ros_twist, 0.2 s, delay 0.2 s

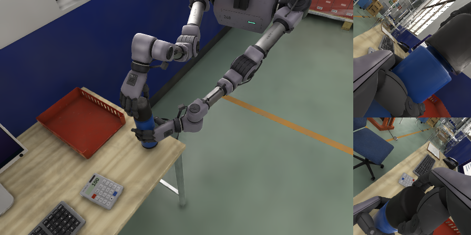R 728 -144 994, 0 -1 -100, 100 2 0, 65, tips 15 9 124, 24 89 125, 5 89 125, -14 81 122, -35 82 109. L 731 -166 876, 9 -100 -4, -99 -8 -7, 57, tips 15 -14 123, 25 -94 127, 5 -77 125, -14 -86 122, -37 -88 109. Camera 1162 299 1656, -53 -35 -78, -49 87 -6

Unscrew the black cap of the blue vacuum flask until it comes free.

right_twist: {linear: {x: 0.001, y: 0.001, z: 0.002}, angular: {x: 0.02, y: -0.04, z: 1.61}}
right_gripper: {position: 0.052}
right_thumb: {thumb_x: -0.001, thumb_y: -0.017, thumb_z: 0.002}
right_index: {index_x: 0.000, index_y: 0.010, index_z: 0.000}
right_middle: {middle_x: 0.000, middle_y: 0.000, middle_z: 0.000}
right_ring: {ring_x: 0.000, ring_y: 0.000, ring_z: 0.000}
right_little: {little_x: 0.000, little_y: 0.000, little_z: 0.000}
left_twist: {linear: {x: 0.000, y: 0.000, z: 0.000}, angular: {x: 0.00, y: 0.00, z: 0.00}}
left_gripper: {position: 0.042}
left_thumb: {thumb_x: 0.000, thumb_y: 0.000, thumb_z: 0.000}
left_index: {index_x: 0.000, index_y: 0.000, index_z: 0.000}
left_middle: {middle_x: 0.000, middle_y: 0.000, middle_z: 0.000}
left_ring: {ring_x: -0.004, ring_y: -0.036, ring_z: 0.004}
left_little: {little_x: 0.000, little_y: 0.000, little_z: 0.000}
